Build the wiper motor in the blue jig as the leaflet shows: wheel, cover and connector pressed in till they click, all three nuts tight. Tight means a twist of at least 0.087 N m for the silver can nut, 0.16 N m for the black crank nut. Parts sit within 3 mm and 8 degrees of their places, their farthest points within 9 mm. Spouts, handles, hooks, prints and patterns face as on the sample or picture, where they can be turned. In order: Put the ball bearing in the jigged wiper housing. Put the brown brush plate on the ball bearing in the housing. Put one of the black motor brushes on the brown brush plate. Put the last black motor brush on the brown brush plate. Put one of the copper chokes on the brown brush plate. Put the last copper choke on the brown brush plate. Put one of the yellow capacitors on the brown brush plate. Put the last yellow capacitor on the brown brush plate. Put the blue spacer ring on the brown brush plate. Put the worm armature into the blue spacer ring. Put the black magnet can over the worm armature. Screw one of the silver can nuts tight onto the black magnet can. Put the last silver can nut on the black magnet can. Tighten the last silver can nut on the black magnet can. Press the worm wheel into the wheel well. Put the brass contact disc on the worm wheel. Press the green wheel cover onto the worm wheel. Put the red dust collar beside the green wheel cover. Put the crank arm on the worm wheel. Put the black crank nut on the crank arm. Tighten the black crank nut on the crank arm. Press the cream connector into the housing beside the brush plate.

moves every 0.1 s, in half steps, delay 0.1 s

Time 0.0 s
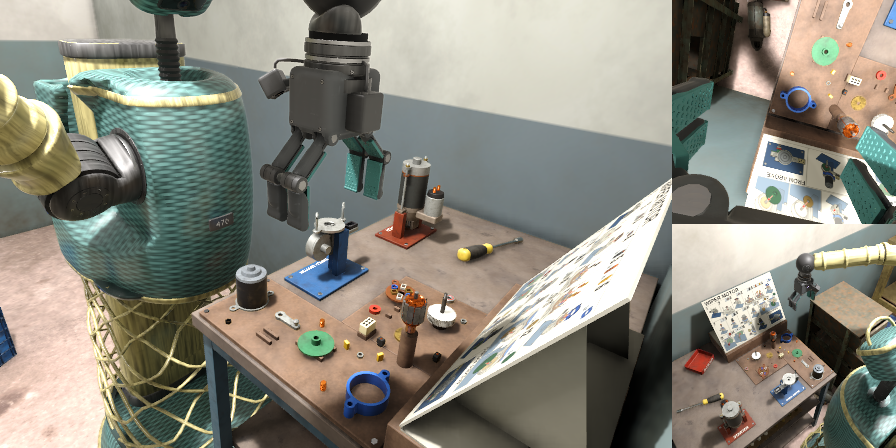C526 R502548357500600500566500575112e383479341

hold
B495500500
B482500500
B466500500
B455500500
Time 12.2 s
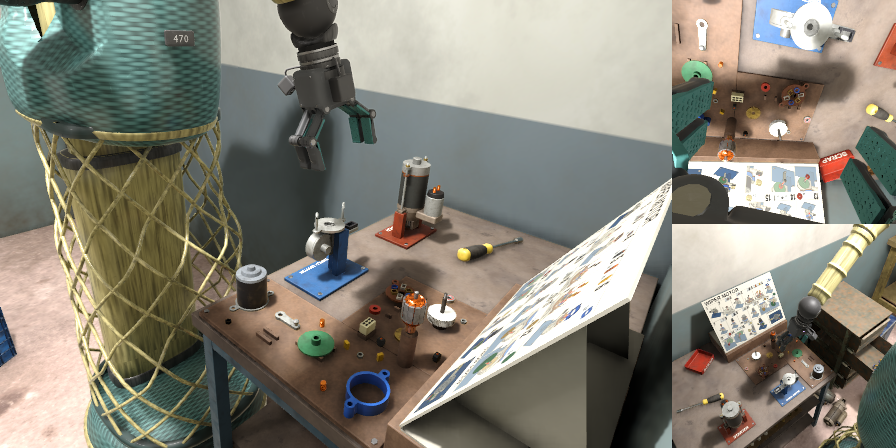C526 R503552422522597502569483570112e426422351

R458508509496494522500e511504506
R462506510497494520500e508502503
R466504508499494518500
R472502507499494516500
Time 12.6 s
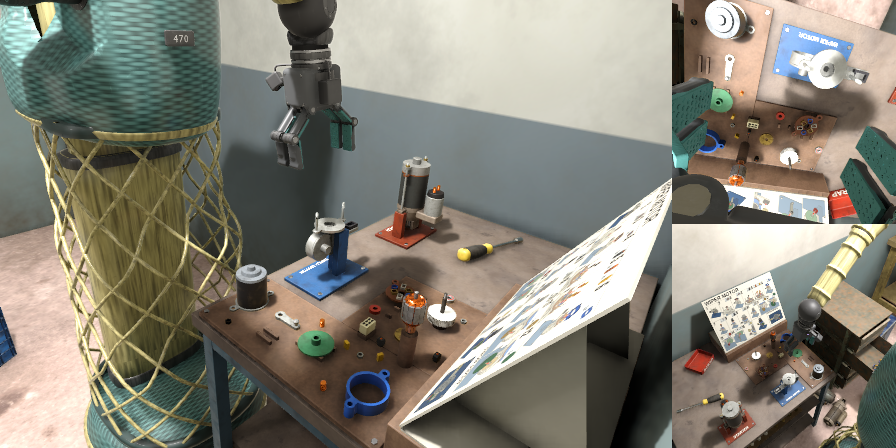C526 R495554424508600500568494573112e428423352

R477502506500496512500
R483502507500496510500
R487500504
R494500501499498504500
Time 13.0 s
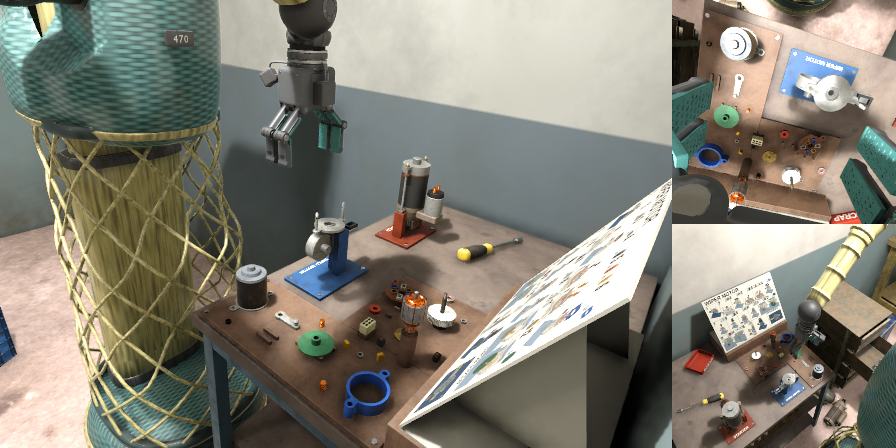C526 R491554425501600500566499575112e429423352

hold
R500500502
hold
hold
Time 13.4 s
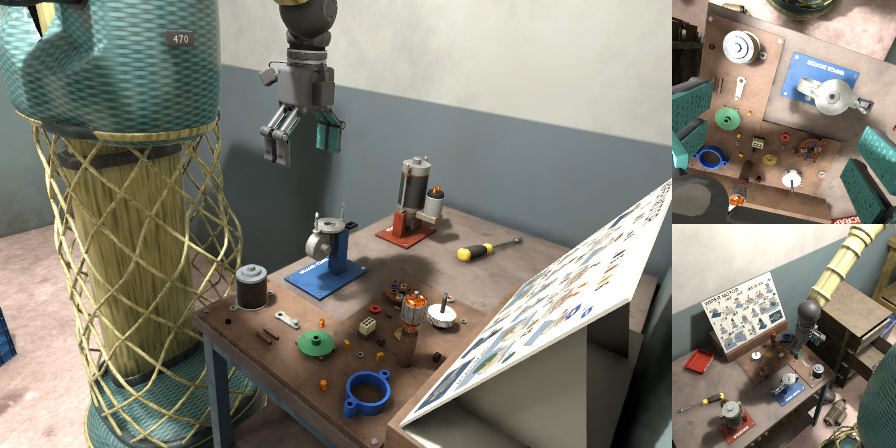C526 R490554425500600500566500576112e429423352

R508490499
R518486499500500500460
R547512498500500500460
R576548497500500500460
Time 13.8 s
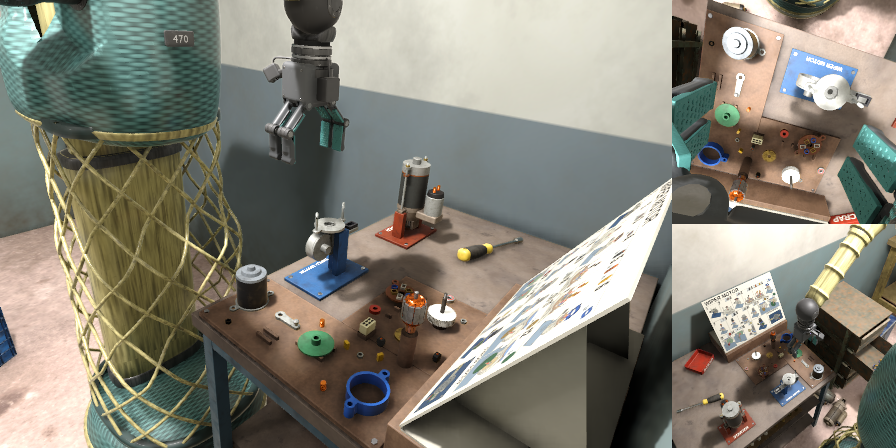C526 R495554425500600500566500576089e431424353

R596572494500500500460
R605578494500500500465
R605580494
R603580493
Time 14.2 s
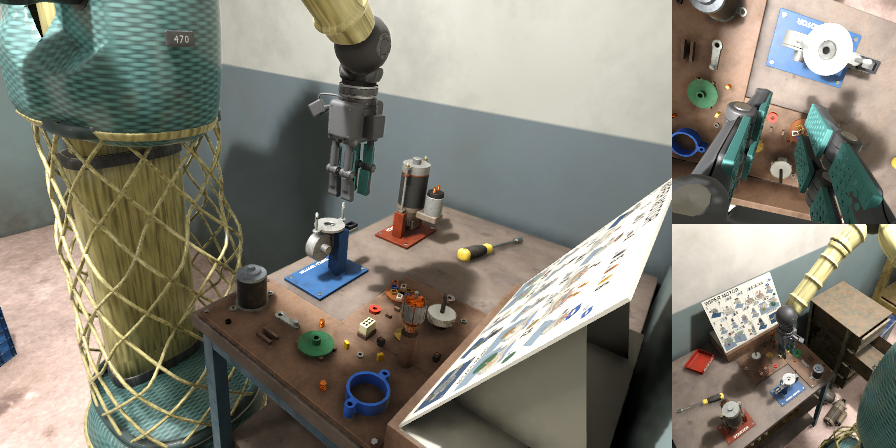C526 R516570423499600500566501575033e447440357

R605580494
R607580494
R607580494499502496500
R605580494e561584545
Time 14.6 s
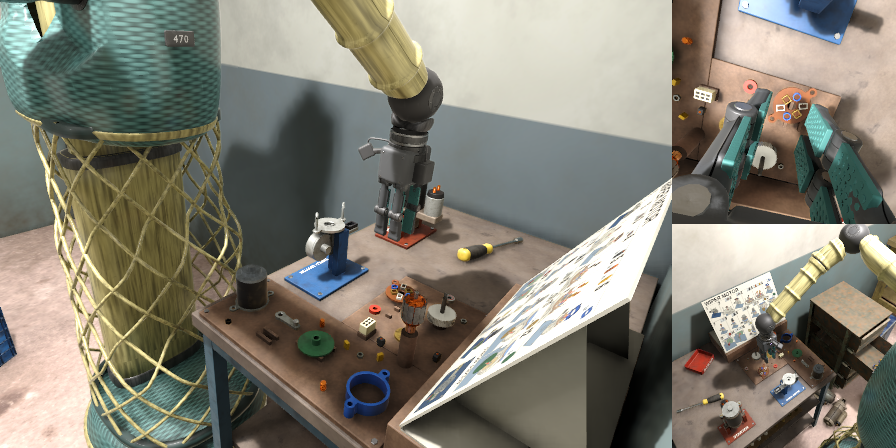C526 R539587421499600500566501575033e461459363

R605580494e555588546
R605580494e550592549
R596578494e546590553
R584570494
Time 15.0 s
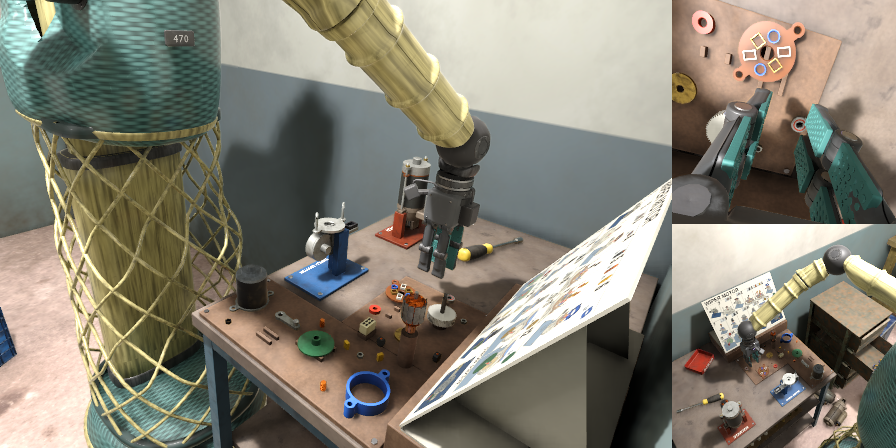C526 R560604420499600500566501575033e472479374

R553556497
R524540500
R506520499
hold
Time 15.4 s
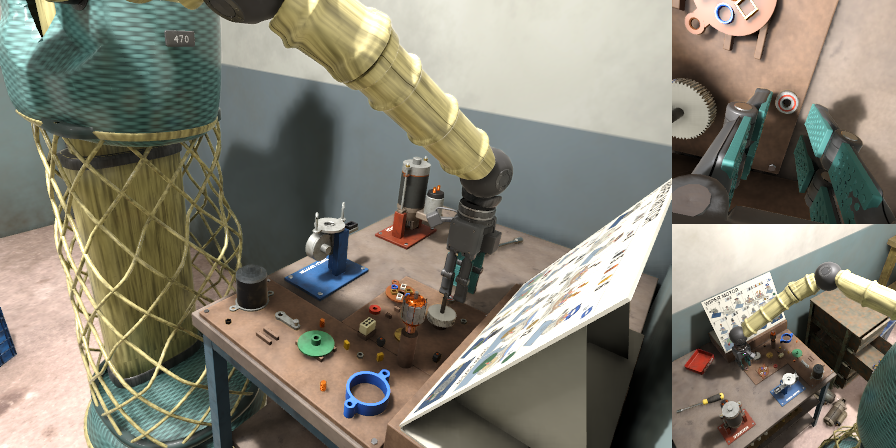C526 R568613419500600500566500575033e476489379

hold
hold
R500516500
R498528498500498500500
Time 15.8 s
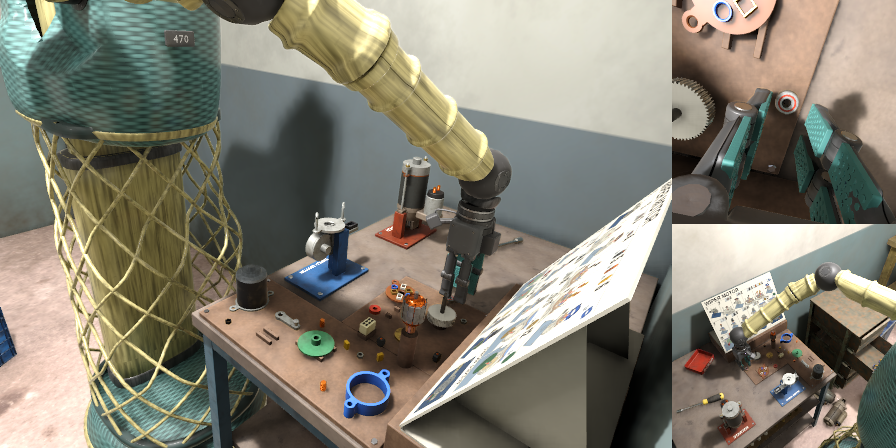C526 R568614419500600500566500575033e476489379

R498528500
R500516500
hold
hold
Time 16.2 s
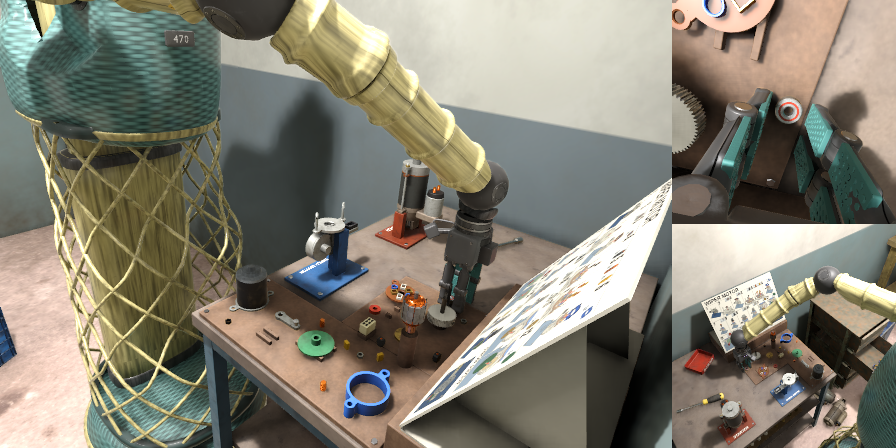C526 R567618419500600500566500576033e476492380

R500500500500500500467
hold
R500500500
hold
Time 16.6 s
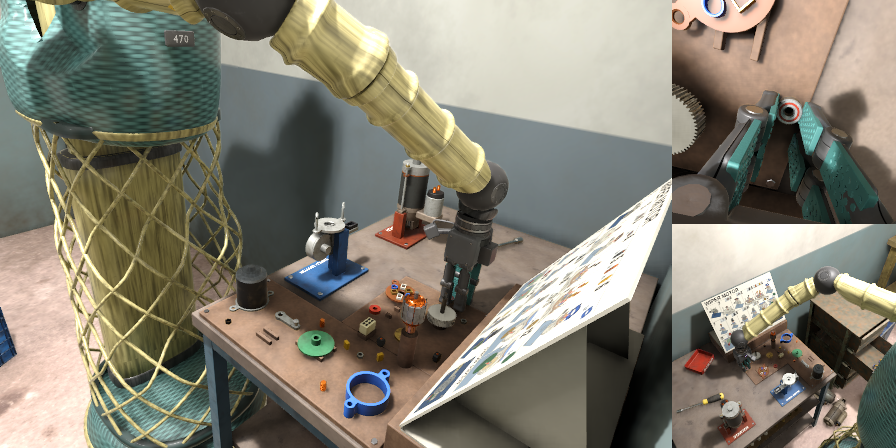C526 R567618419500600500566500576021e476492380

hold
hold
R500482500
R491464503
R461446514
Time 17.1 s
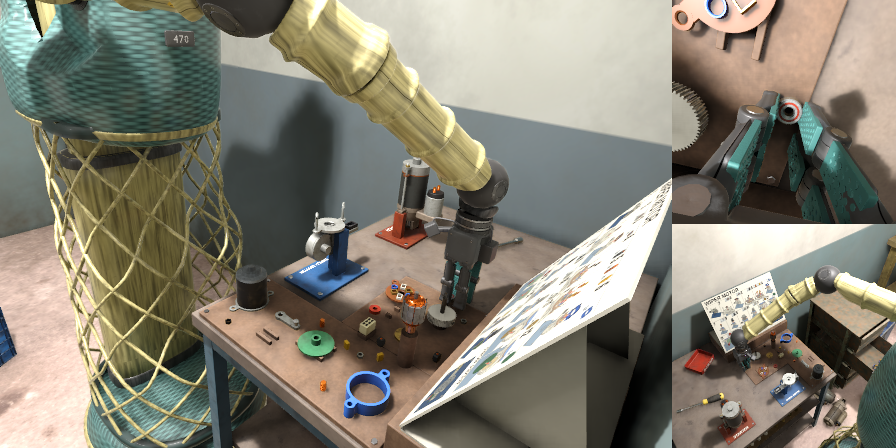C526 R567615419500600500566500575021e476489379

R426438526
R399434533e470406460
R384438537e467400466
R379442540
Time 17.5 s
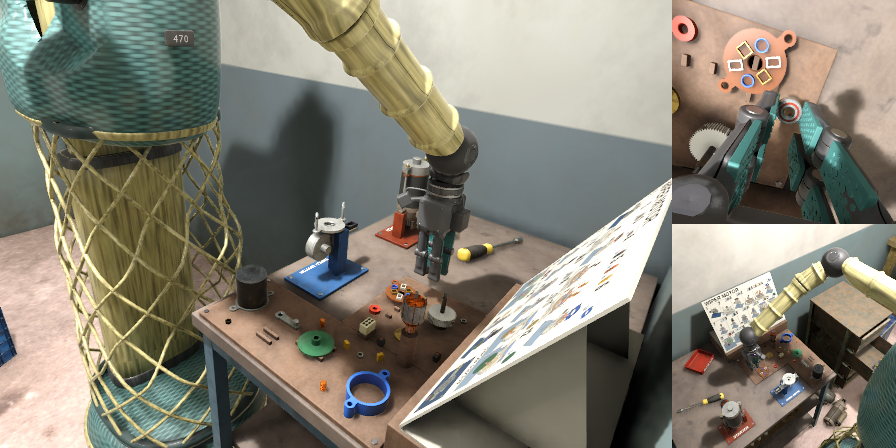C526 R544600427502600500566499576021e470470371

R379442540
R377442540
R379442540
R386446537
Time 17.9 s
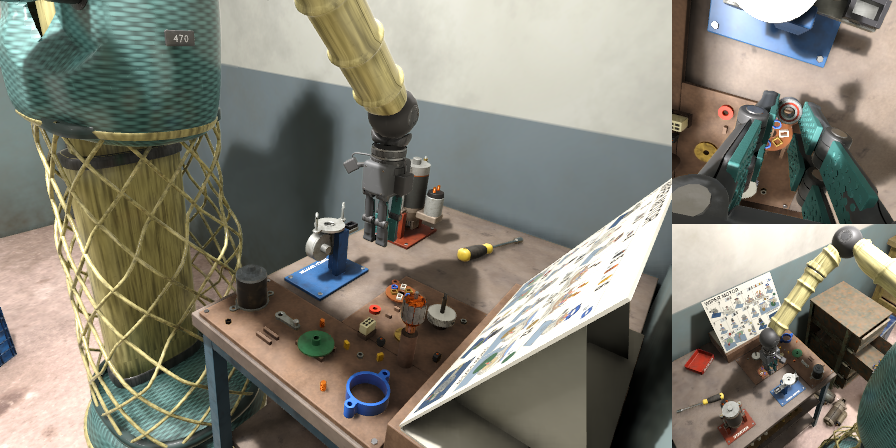C526 R522589434501600500566499575021e462452367

R398454535
R429480524
R461506514
R485514505
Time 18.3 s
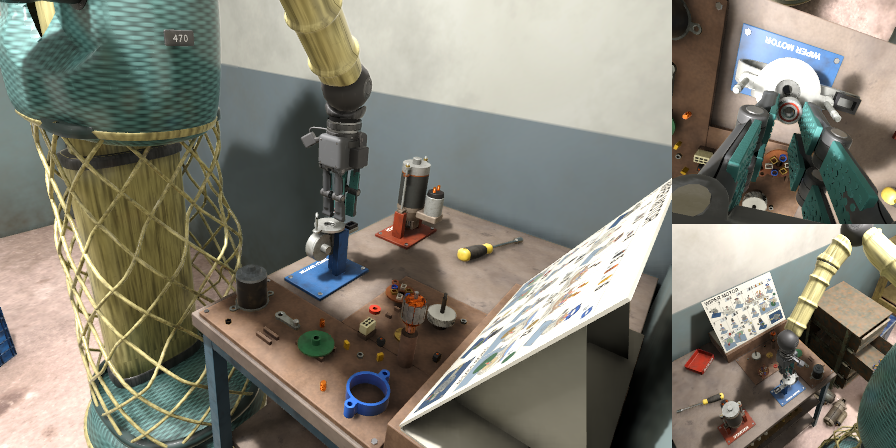C526 R506584440501600500566500575021e459444366

hold
hold
hold
hold
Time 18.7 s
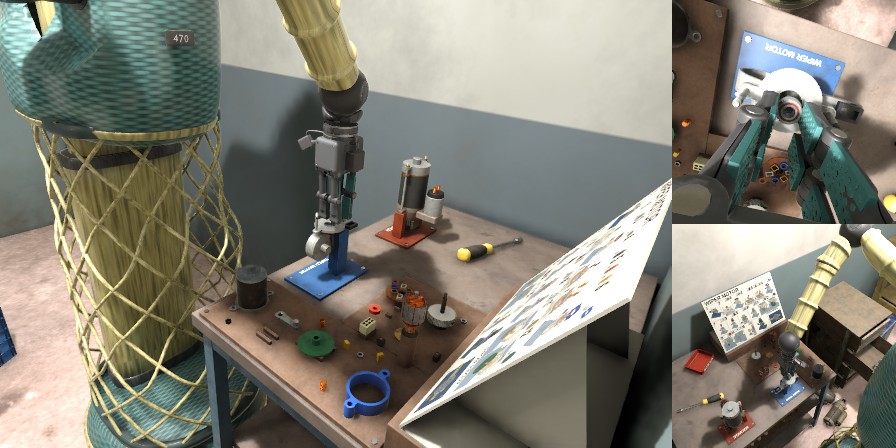C526 R505585440500600500566500575021e459445366

R502512500
R502520500
R500520502
R500516500
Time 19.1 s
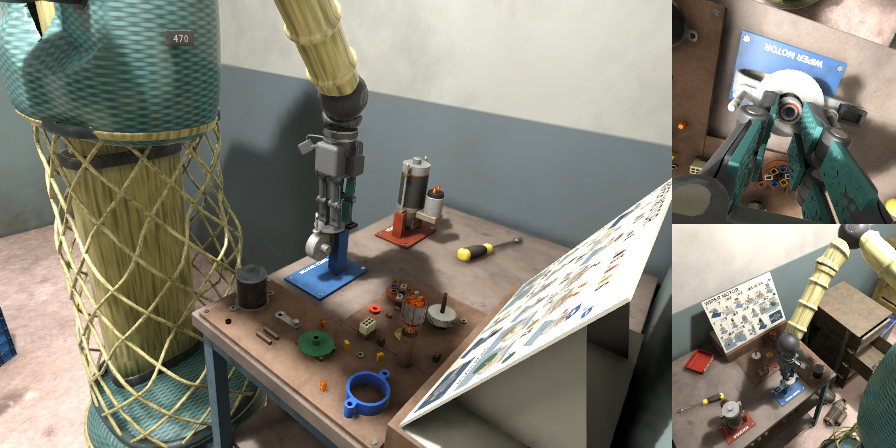C526 R506588440500600500565500576021e460447366

R500512500
R500510500
hold
hold
R500502500
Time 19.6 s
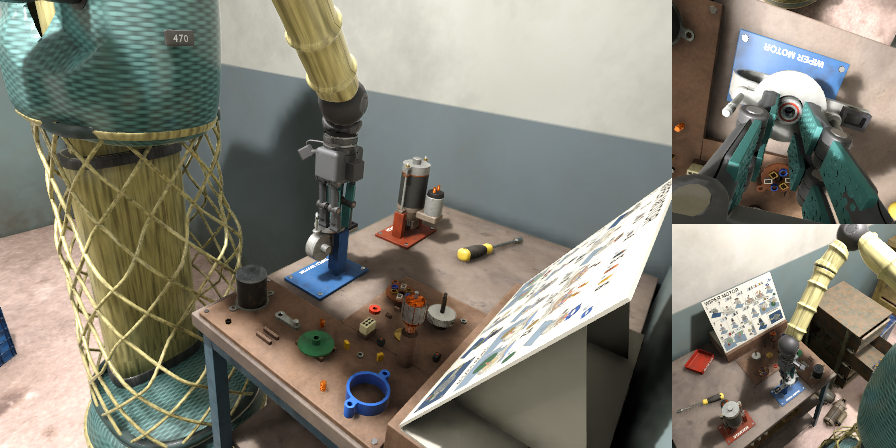C526 R506590440500600500566500576021e461448367

R500502500500500500510
R500500500500500500505
hold
hold
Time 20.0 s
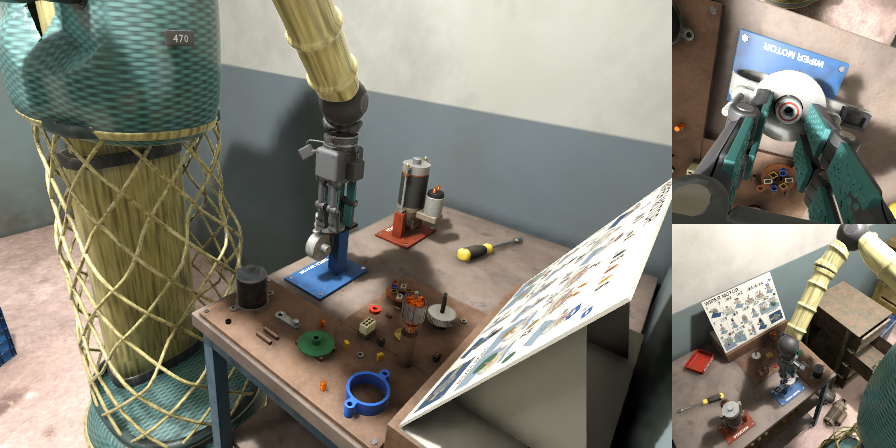C526 R506590440500600500566500576026e461448367

hold
R500494500
R500488500500500500487
hold
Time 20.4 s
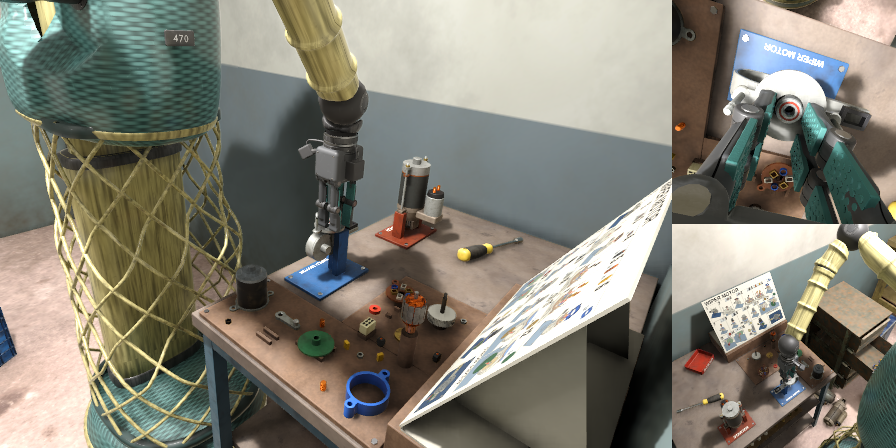C526 R506589440500600500566500576021e460448366

hold
hold
R500500500500500500492
R500508500
R500516502
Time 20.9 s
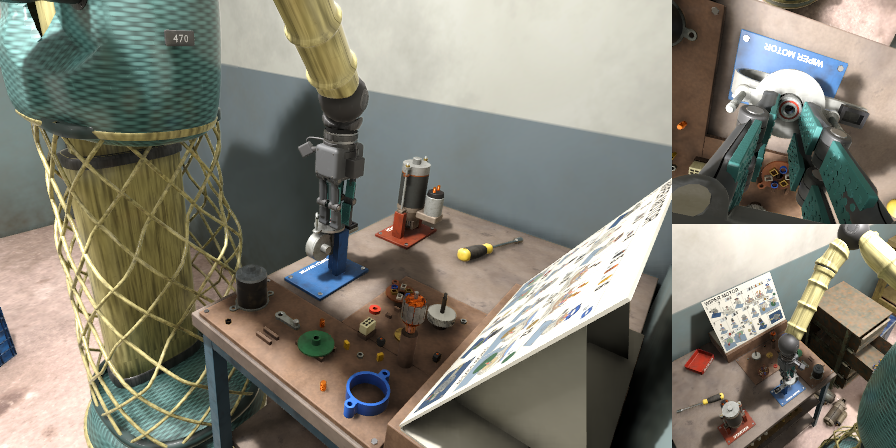C526 R506589440500600500566500576020e460448366

R500520502
R498524500
R498522500
hold
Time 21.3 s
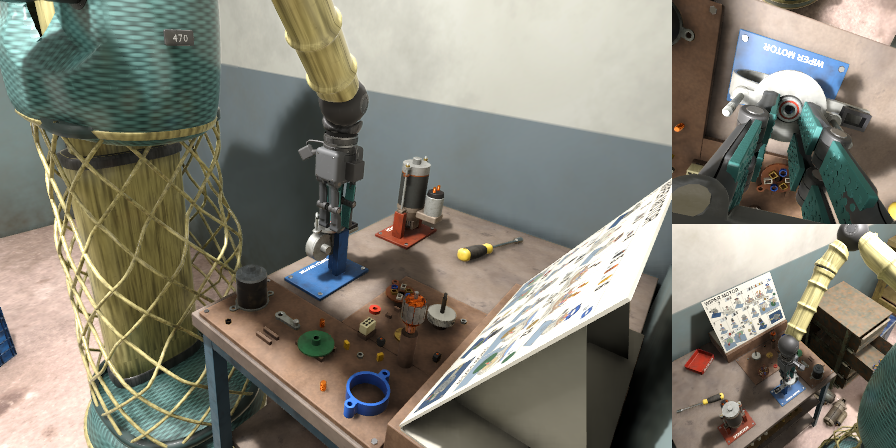C526 R506590440500600500565500576020e461449366

hold
R500512500
R500500500
R500488500
R504472499
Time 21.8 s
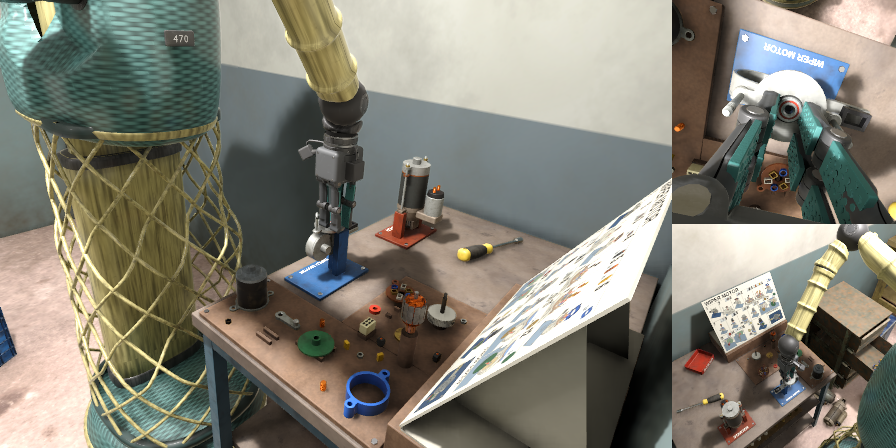C526 R506590440500600500566500576020e461448367

R520458489500510500500
R542458481500522498540
R558496468500532500500
R572532460502540500500e512532500
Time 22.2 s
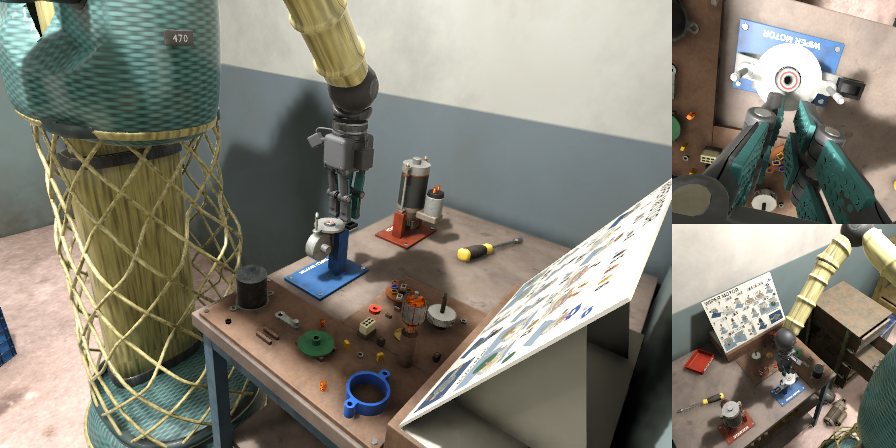C526 R513584436500600499575500566013e458446365

R584552452502546500500
R590554449500548500500
R584554452498546500500
R573554456498542498500
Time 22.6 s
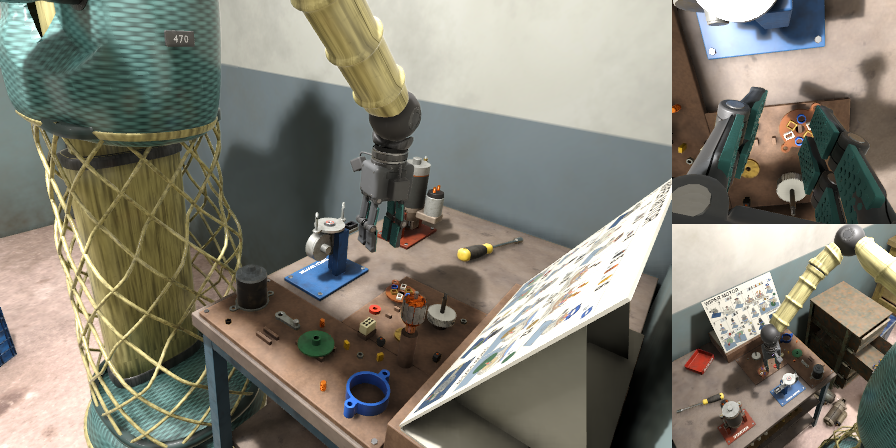C526 R531595425499600500593501536053e463458366

R557564465498532498500
R543570475500524498500
R524560488500514498500
R509540495
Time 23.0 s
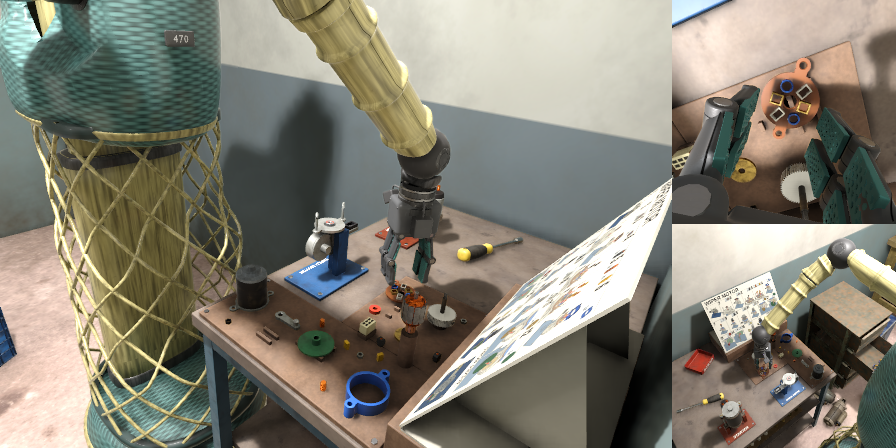C526 R541609419499600500598500518053e467471368

R500520500
hold
hold
R500514502
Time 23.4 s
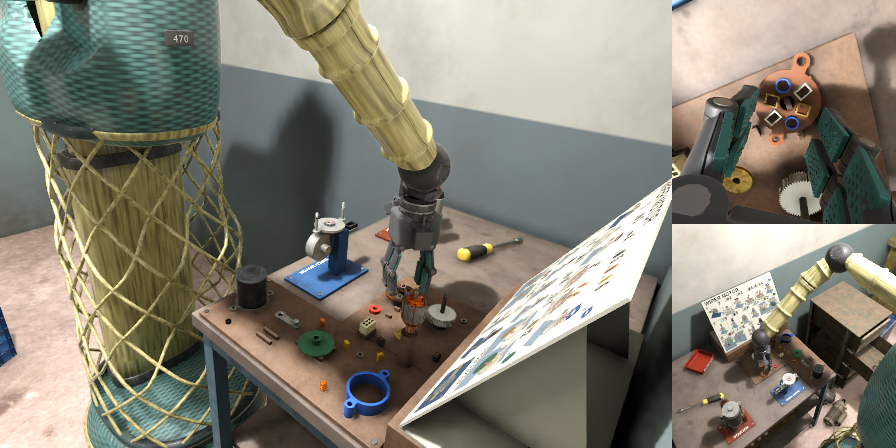C526 R541611419500600500598500518053e468472368

R500526502
R498526502
R500516500
R500506500
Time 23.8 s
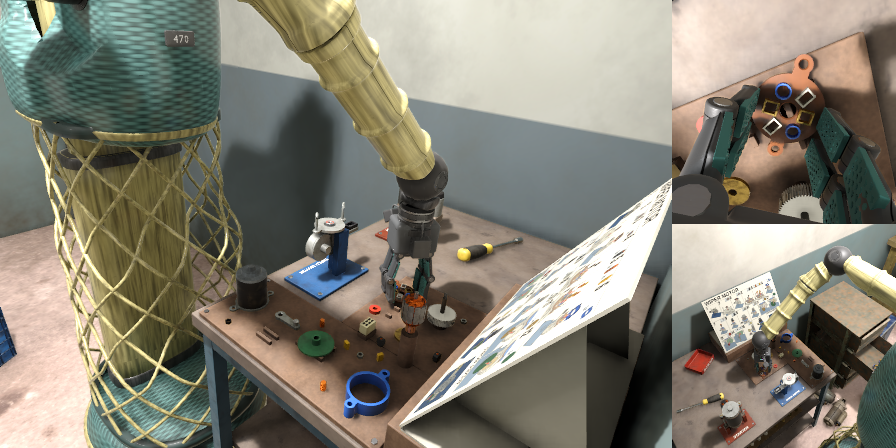C526 R541616419500600500598500518053e469476369

hold
R500500500500500500460
R500500500500500500460
R500500500500500500460
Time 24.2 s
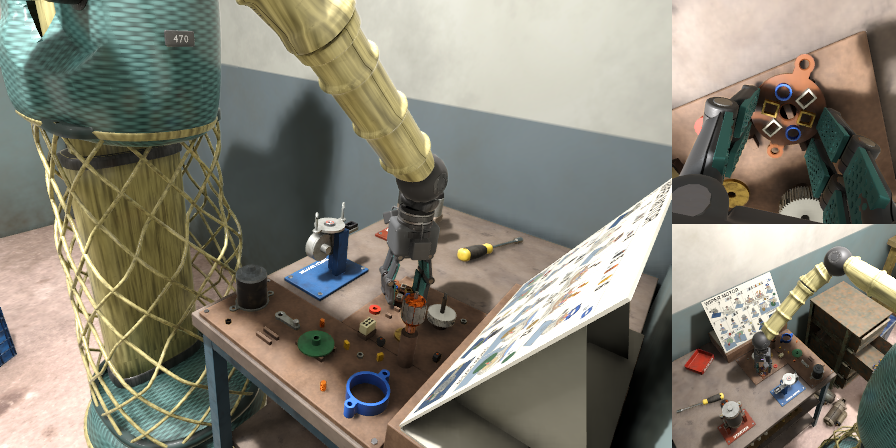C526 R541616419500600500598500518043e469476369

R500502500498500500460
R500502502498500500490
R500502502500500500490
R500502500500500500490
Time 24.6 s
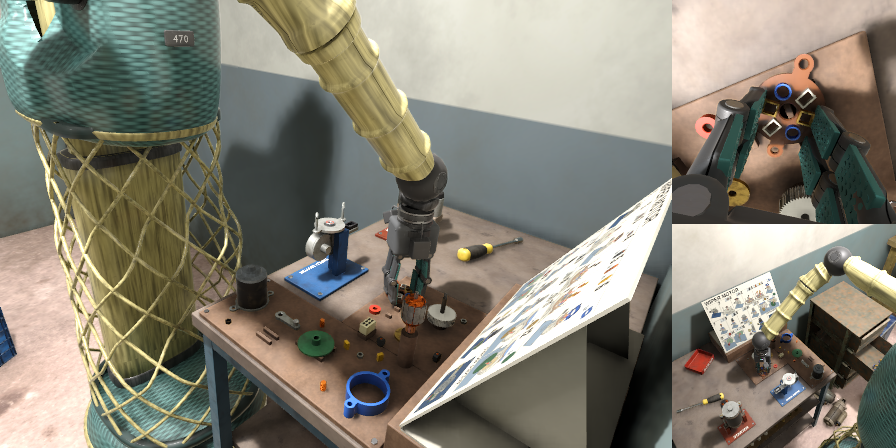C526 R541616419500600500598500518042e469476369

hold
hold
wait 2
R500488500
R500470500e496470499
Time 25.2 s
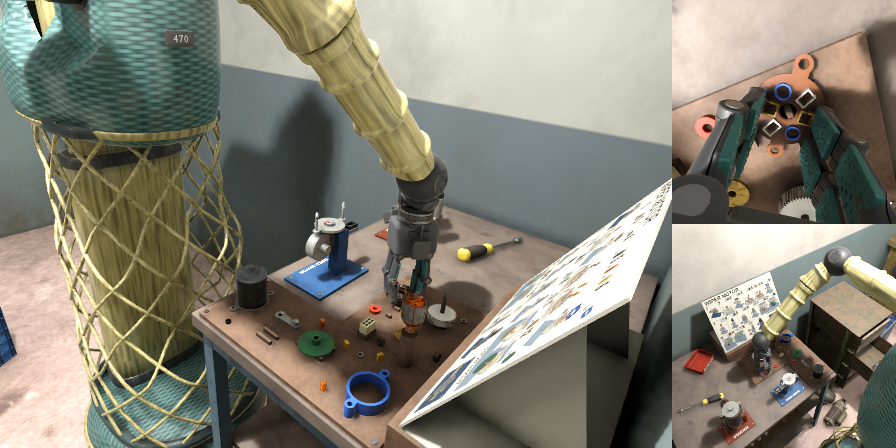C526 R541614419500600499598500518042e469475369

R500440500e491454494
R495418503500502500500e484440489
R486402508500510500500e478424488
R473404514502516502500e475420492
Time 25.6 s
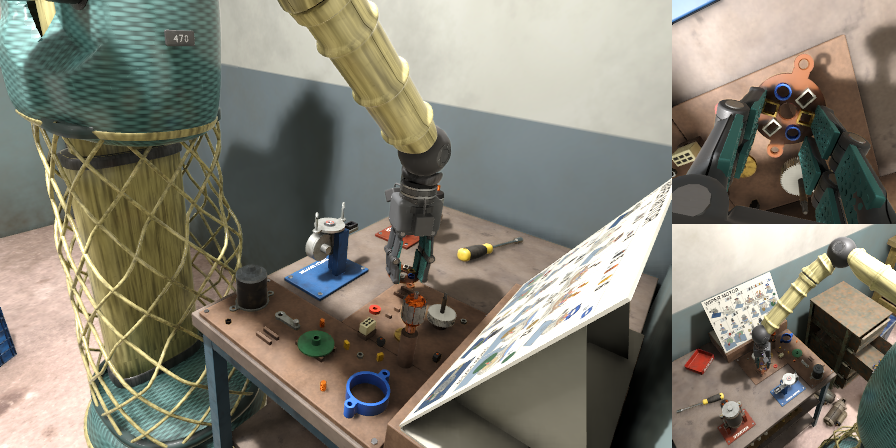C526 R540599420501600499599499515042e466462368

R462416522502524502500
R451434526500532502500
R444452529500536502500
R442462531502538502500
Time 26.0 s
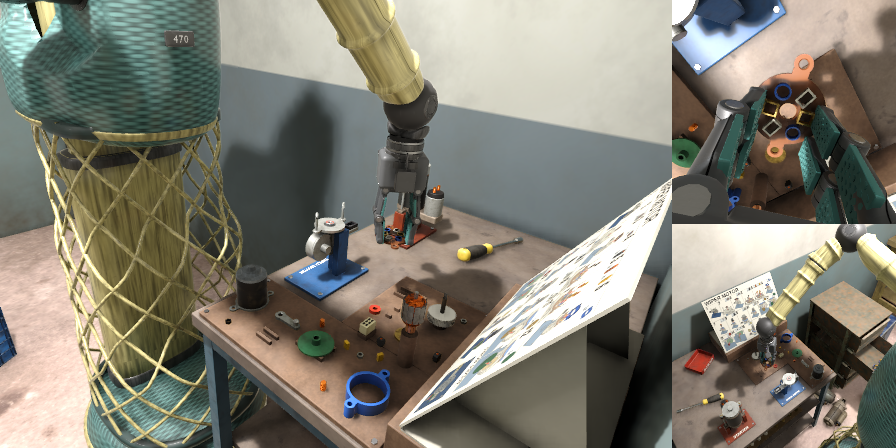C526 R528583426500600499599500490042e461446368

R429464536502546500500
R415462544500554500500
R411462547500556502500
R417466544500552502500e490430535
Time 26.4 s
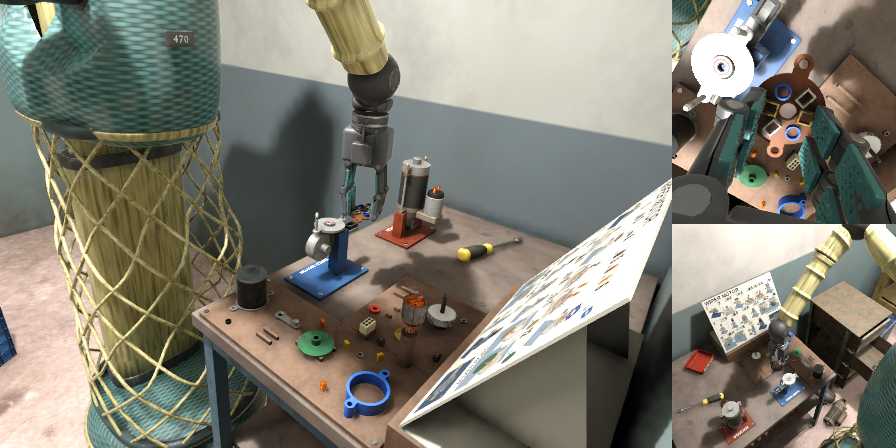C526 R513576434501600499590499457042e457431372

R431482537502544502500e496446536
R447500527502536502500e503468531
R467518517500522502500e511496518
R486526508500508500500e516510511
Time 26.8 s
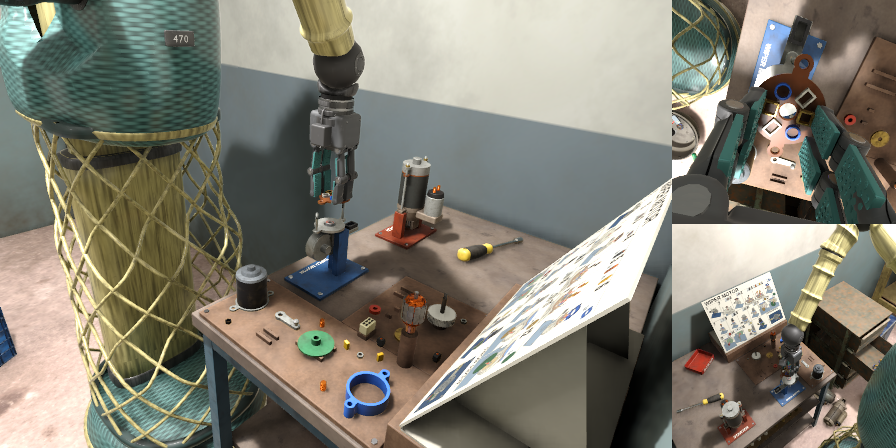C526 R501575440500600499576500435042e458423379

R497520504
R500506500
R500498500500500500500
hold
